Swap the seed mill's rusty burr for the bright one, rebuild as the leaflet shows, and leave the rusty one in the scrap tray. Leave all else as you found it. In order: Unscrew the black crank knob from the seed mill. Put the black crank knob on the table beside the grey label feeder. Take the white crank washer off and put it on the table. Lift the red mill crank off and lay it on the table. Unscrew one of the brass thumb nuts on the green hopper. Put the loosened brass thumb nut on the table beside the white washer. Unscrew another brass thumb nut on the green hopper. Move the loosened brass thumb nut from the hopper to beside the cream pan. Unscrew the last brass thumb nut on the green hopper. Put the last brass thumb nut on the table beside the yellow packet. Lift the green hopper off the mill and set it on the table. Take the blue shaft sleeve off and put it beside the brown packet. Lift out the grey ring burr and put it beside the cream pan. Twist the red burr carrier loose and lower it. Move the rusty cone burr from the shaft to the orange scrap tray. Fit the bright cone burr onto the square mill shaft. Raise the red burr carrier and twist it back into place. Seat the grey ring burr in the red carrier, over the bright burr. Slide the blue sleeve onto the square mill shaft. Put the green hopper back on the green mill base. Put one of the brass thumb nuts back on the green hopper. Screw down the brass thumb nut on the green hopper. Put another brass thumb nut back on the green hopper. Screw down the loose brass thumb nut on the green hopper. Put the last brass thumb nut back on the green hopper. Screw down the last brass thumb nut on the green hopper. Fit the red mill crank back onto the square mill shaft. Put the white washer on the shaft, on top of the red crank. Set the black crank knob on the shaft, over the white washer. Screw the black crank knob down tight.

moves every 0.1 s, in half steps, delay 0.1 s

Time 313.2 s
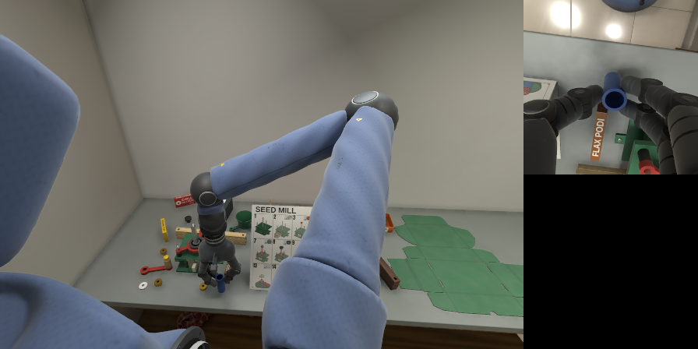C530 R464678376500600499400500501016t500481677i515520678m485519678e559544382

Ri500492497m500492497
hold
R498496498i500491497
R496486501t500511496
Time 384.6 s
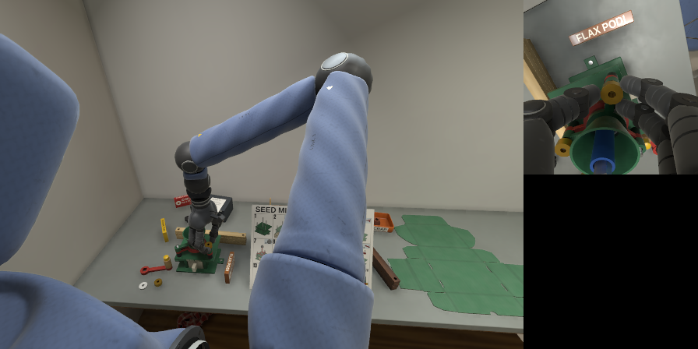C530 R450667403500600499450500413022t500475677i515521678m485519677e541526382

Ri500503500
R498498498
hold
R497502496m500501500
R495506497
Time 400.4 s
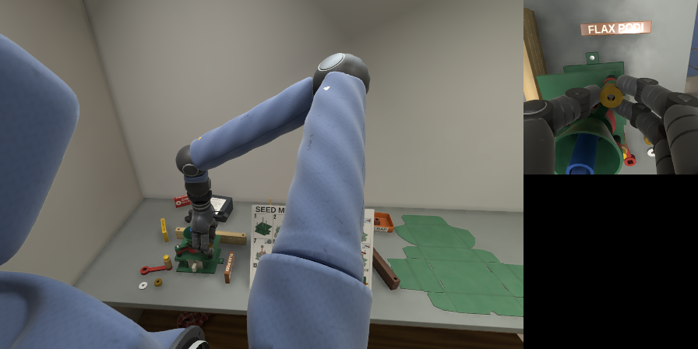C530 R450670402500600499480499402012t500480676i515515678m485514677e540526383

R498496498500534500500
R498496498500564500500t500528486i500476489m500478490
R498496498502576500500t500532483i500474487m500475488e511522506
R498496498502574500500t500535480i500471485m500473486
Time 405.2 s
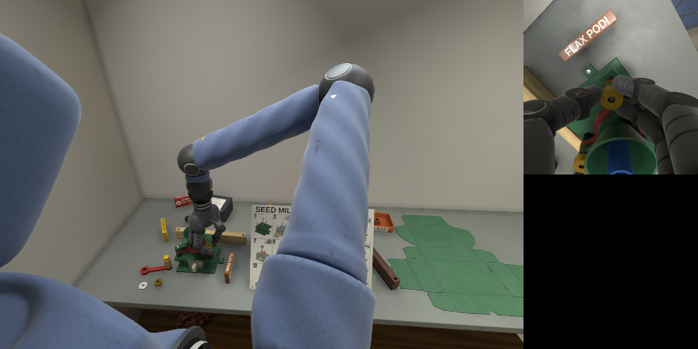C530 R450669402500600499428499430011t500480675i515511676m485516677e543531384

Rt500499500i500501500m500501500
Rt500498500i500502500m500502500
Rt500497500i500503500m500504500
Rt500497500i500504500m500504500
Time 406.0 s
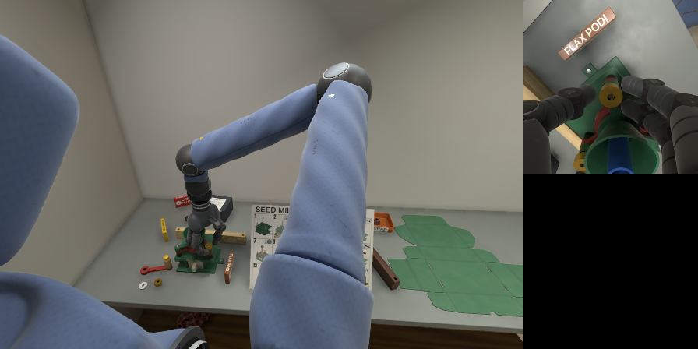C530 R450669402500600499427500431037t500468676i515528677m485527677e542531384

Ri500500501
R498492498t500502500i500497500
R498486498
R498474498
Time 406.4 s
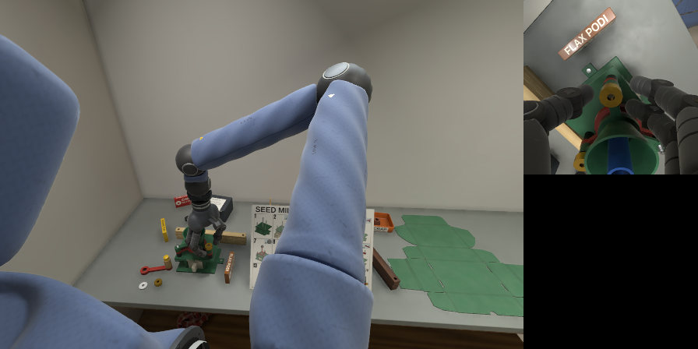C530 R450668402500600499427500431039t500469677i515531678m485529678e542530384

R498460498i500499500
R495440497
R491428496500496500500e504456477
R476430490500486500500e486454480
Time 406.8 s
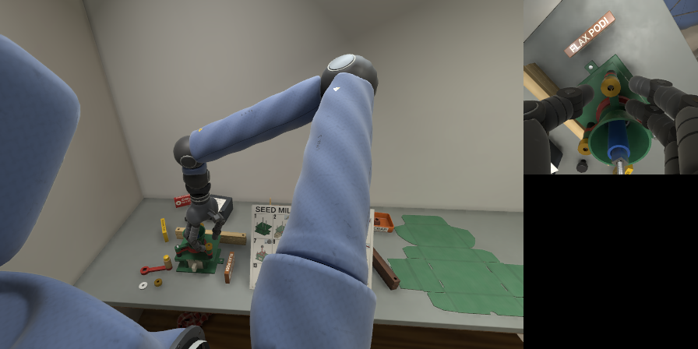C530 R449658402500600499428500431038t500469677i515530678m485529678e544522380

R458442483500476500500e471462489
R445456480500470498500
R441470479498466498500
R441486479498464500500
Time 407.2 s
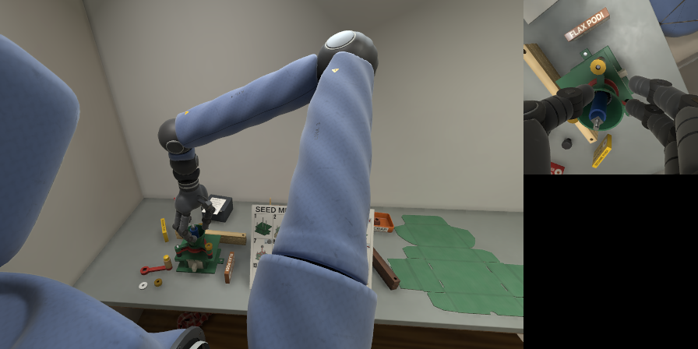C530 R440647399501600500442500418038t500469677i515530678m485529678e535514378

R443500476500464500500
R447516479500466500500
R449532479500466502500e450512518
R452544481500464502500
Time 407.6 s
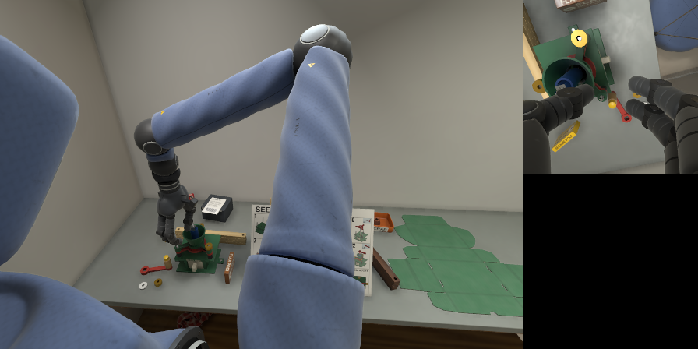C530 R429649395501600499467499406038t500469677i515530678m485529678e523514381

R456546482500464500500
R459550485500466500500
R461550485500466500500
R463552485500464502500
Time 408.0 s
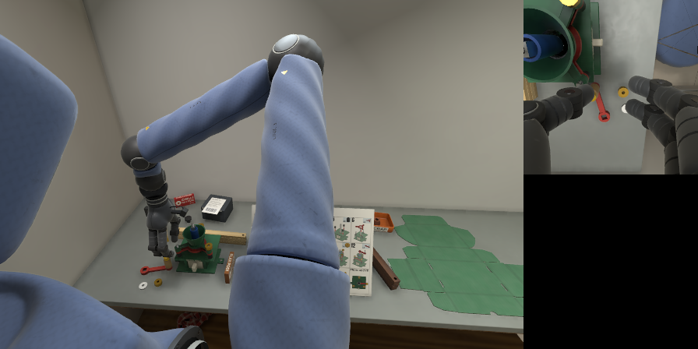C530 R419660391501600499493499400038t500469677i515530678m485529678e511520386

R465554486500464502500
R467556486500464500500e452530515
R467556486500466500500e450528514
R467556488502466500500
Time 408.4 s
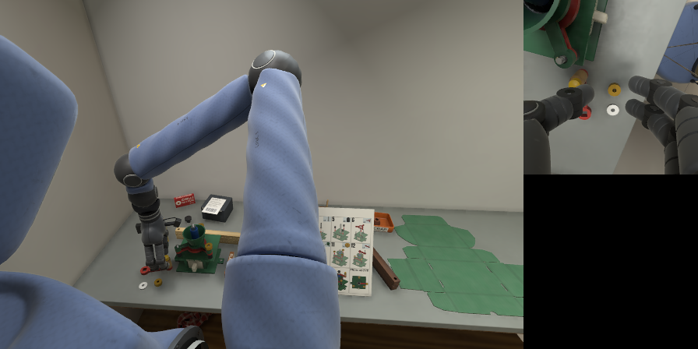C530 R412672388501600498522498402038t500469677i515530678m485529678e500527389

R467554488502466502500
R473548489500470502500
R480538492500476500500
R486526492500484500500
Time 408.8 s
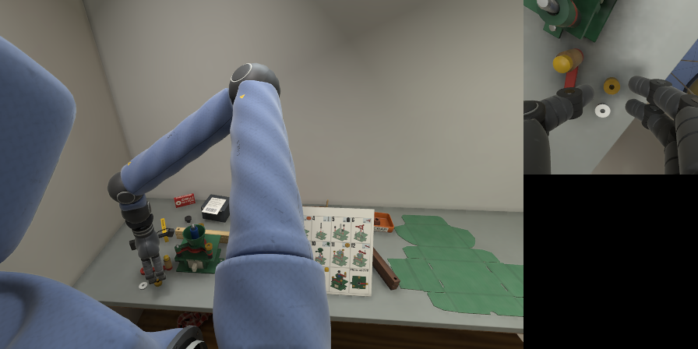C530 R406684386501600499544499410038t500469677i515530678m485529678e491533392

R491514496500490502500
R495506497
hold
hold
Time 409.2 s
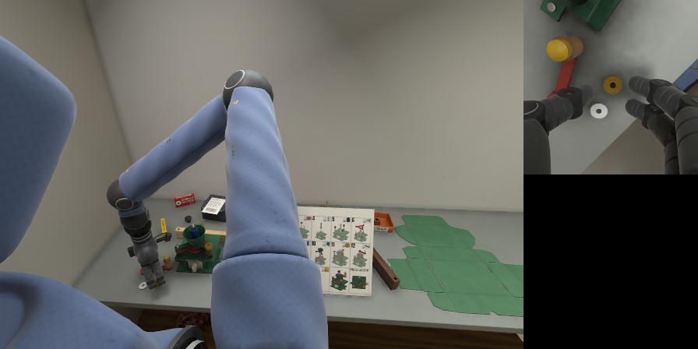C530 R404687386500600499550499414038t500469677i515530678m485529678e490535393

hold
hold
R500508498
R501518496
R501526496
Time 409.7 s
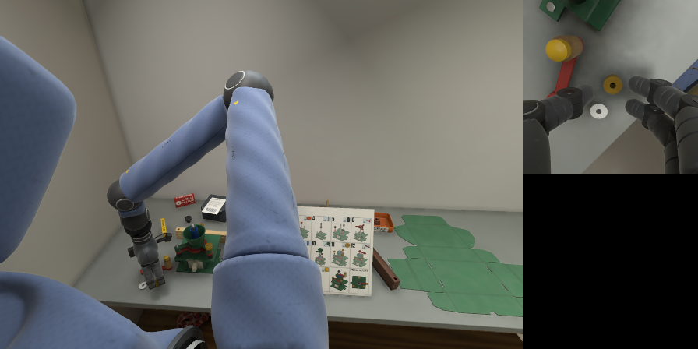C530 R404689385500600499550499413038t500469677i515530678m485529678e490537393

R500530498e487520505
R498526498e489516504
R500514498502500498500e495514505
R500506498e499512504
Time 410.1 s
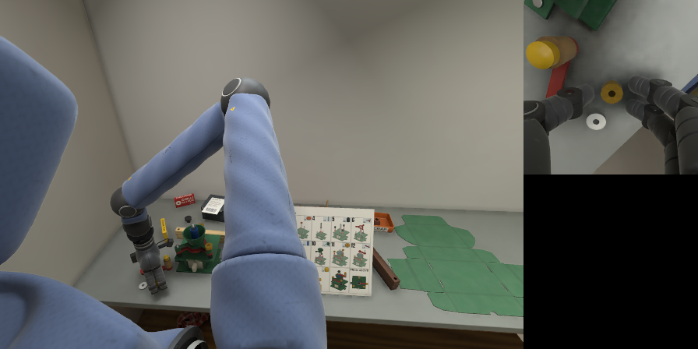C530 R404695385500600499550499413038t500469677i515530678m485529678e488540394

Re502504502
hold
hold
Rt500505500i500495500m500495500
hold
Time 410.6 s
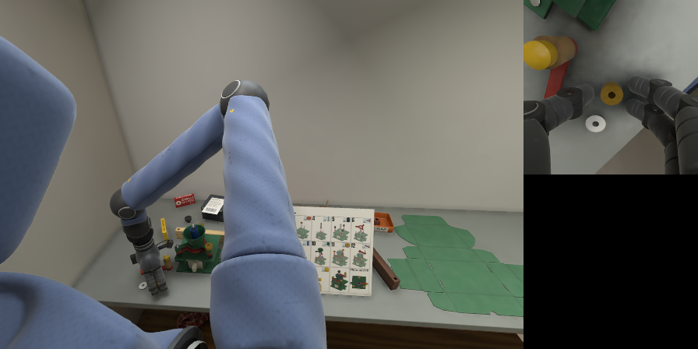C530 R404695385501600499550499413038t500469677i515530678m485529678e488540394

Rt500505500i500495500
Rt500505500i500495500m500495500
R500502498500500500500t500505500i500495500m500495500
Rt500505500i500495500m500495500
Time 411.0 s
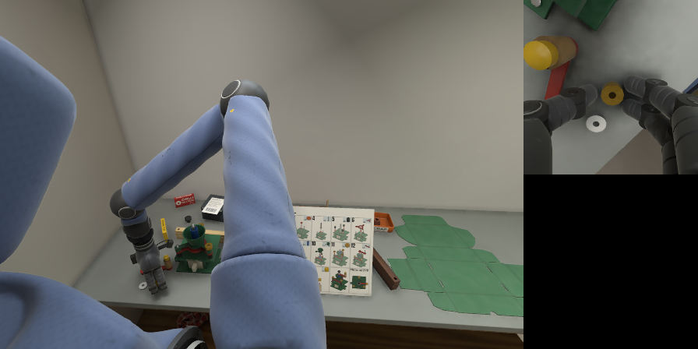C530 R404695385501600499550499413027t500474677i515524678m485524678e488540394

Rt500506500i500495500m500495500
Rt500506500i500495500m500495500
R501502496t500506500i500495500m500495500
Rt500506500i500499500m500495500
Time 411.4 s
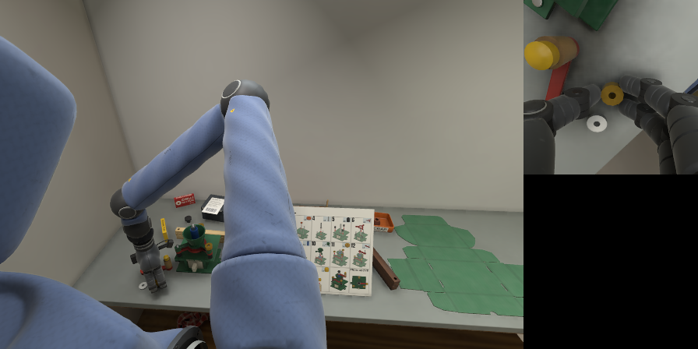C530 R404695386500600500550500413018t500478677i515518678m485518678e488540394

Rt500501499m500495500
Rt500505498i500497499m500498499
Rt500509497i500493498m500495498
Rt500514495i500490497m500493497
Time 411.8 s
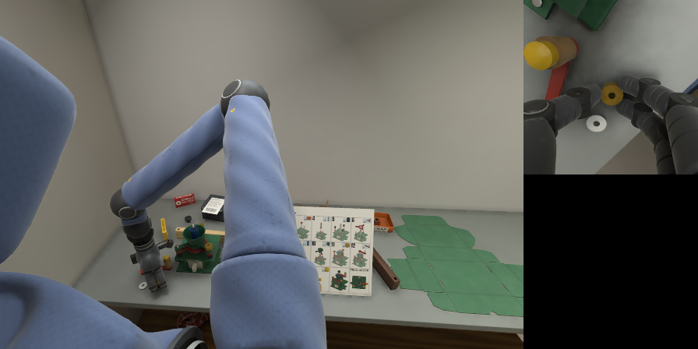C530 R404695385500600500550500413016t500478677i515518678m485516678e488540394

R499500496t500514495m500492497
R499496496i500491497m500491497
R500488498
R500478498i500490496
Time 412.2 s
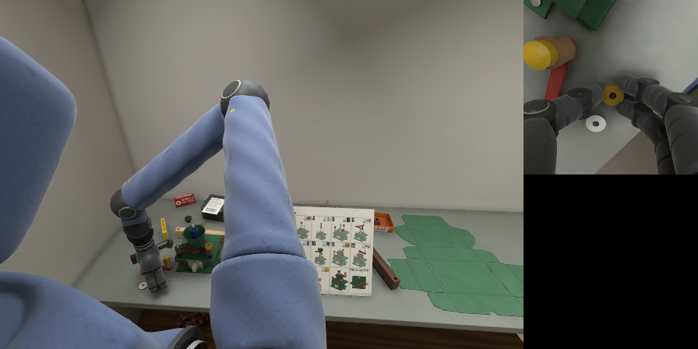C530 R404695385501600499550499413013t500481677i515517678m485516678e488540394

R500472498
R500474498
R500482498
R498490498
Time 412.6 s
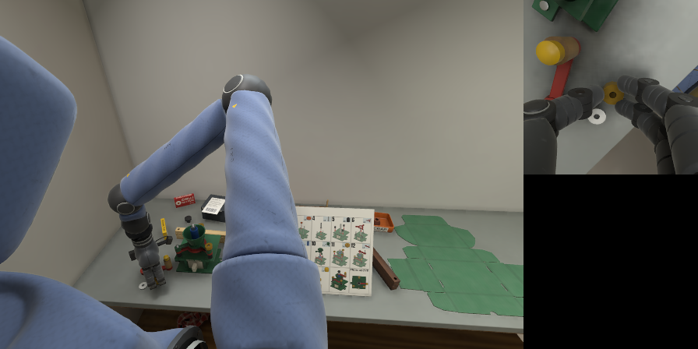C530 R405690385501600499550499413012t500481676i515516678m485516678e489536393

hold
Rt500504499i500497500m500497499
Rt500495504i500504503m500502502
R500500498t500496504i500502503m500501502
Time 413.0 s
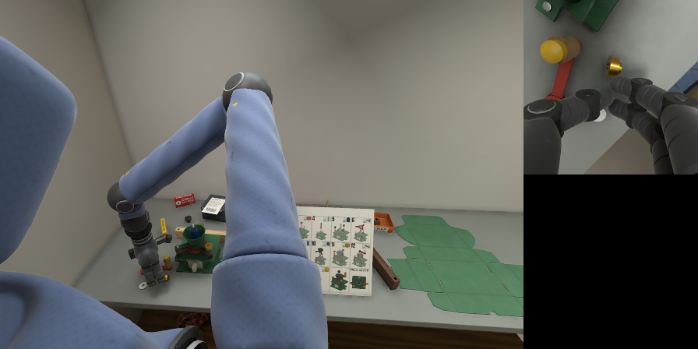C530 R404689385501600499550499413000t500493672i515507675m485508675e489536393

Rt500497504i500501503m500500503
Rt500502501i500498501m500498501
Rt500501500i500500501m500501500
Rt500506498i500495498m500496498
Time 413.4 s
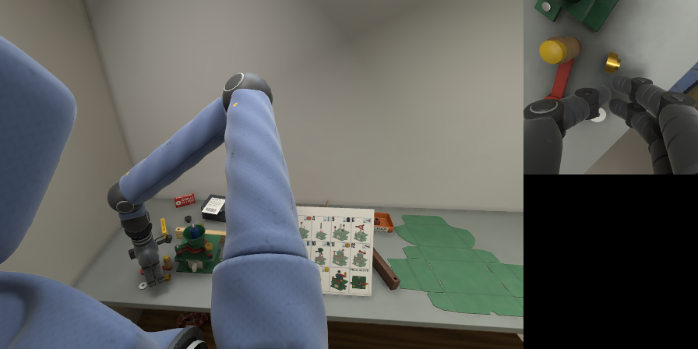C530 R405689385501600499550499413000t500490676i515509678m485508678e489536393

R498498498500498500500t500508496i500494497m500494497
R502494500501490496500t500502498i500498498m500498499
R509490502502478489500t500488501i500512501m500511501e469474487
R511488504504472487500t500478502i500521502m500521502
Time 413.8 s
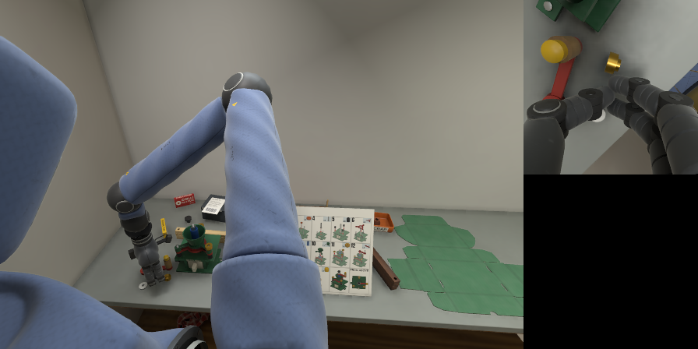C530 R405689385503600500555498416000t500493675i515507677m485506677e486533392

R513488506506470487500t500478502i500521501m500522501e472486491
R518492507505468485500e482504499
R520494508508468486500i500507500e479502498
R520496506508468486500e479502498
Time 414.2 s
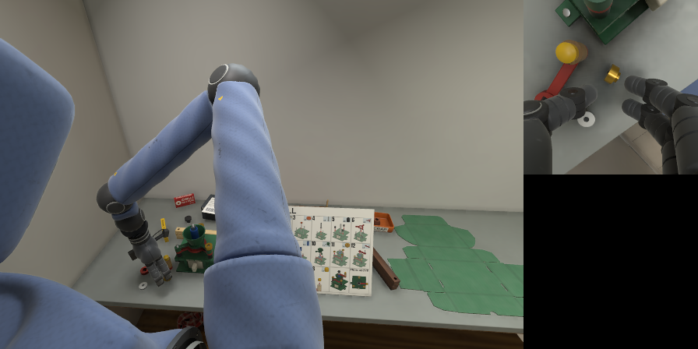C530 R409687387512599505573494432035t500470677i515528678m485528678e481531390

R519496505508468486500e486512503
R517496505510468488500e488508500
R520496506510470488500e490508502
R517498505510474490500e500520508
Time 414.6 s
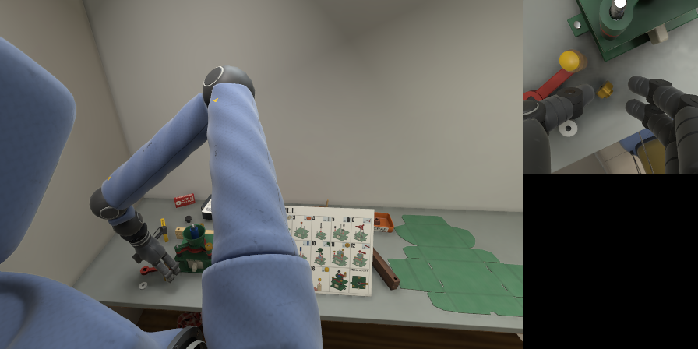C530 R414686390519597515587491452037t500469677i515529678m485529678e478533390

R515498505509478492500e501514506
R511498502505486495500e498504500
R502498500
hold
